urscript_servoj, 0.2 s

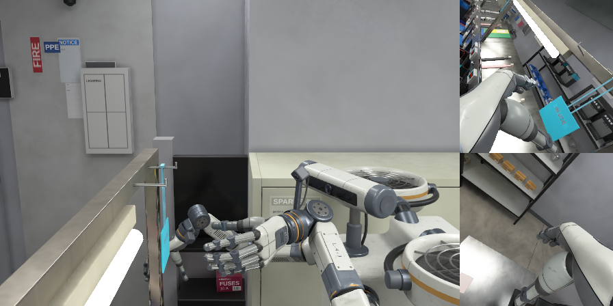R joints 70 30 -35 88 42 -100 29, 562 -185 1388, 0 0 -100, 100 0 0, 96, tips 15 -12 123, 21 106 124, 4 106 125, -13 107 122, -28 104 102. L joints 146 67 -82 125 51 -111 145, 384 313 1735, 100 -4 -8, -4 -100 -2, 96, tips 15 13 123, 21 -105 125, 4 -106 125, -13 -107 122, -28 -103 103. Torso joints 886. Camera 345 1038 2045, 1 -98 -21, -100 -1 0
servoj([1.2157, 0.5310, -0.6048, 1.5337, 0.7313, -1.7460, 0.4989]) # right
rq_move(0) # right
set_thumb([0.015, -0.012, 0.123]) # right
set_index([0.021, 0.106, 0.124]) # right
set_middle([0.004, 0.106, 0.125]) # right
set_ring([-0.013, 0.107, 0.122]) # right
set_little([-0.028, 0.104, 0.102]) # right
servoj([2.5518, 1.1702, -1.4260, 2.1808, 0.8899, -1.9286, 2.5385]) # left
rq_move(0) # left
set_thumb([0.015, 0.013, 0.123]) # left
set_index([0.021, -0.105, 0.125]) # left
set_middle([0.004, -0.106, 0.125]) # left
set_ring([-0.013, -0.107, 0.122]) # left
set_little([-0.028, -0.103, 0.103]) # left
set_torso([0.886])

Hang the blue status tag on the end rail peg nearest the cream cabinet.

halt
